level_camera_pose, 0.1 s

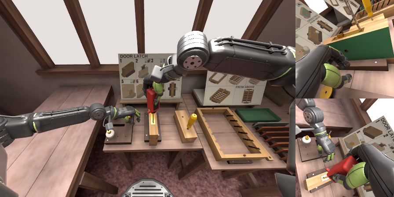R 20 279 295, 1 100 -5, -71 4 71, 33, tips 26 22 124, 19 72 126, 2 69 125, -13 66 120, -28 64 109. L -73 505 332, 34 94 2, -80 30 -52, 17, tips 15 -31 124, 24 -63 125, 7 -63 126, -10 -40 66, -21 -39 59. Base. Head 0 43. Camera 592, 0 69 72, 100 0 0
R505570324501600495429504571033t500500500i500500500m500500500r500500500l500500500 L482626333534594502420530448017t500500500i500500500m500500500r500500500l500500500 B500500500 E500500

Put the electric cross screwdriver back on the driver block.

R505568323501600496423504564018t504540483i501474492m501489496r501497500 Li500499500r500500499
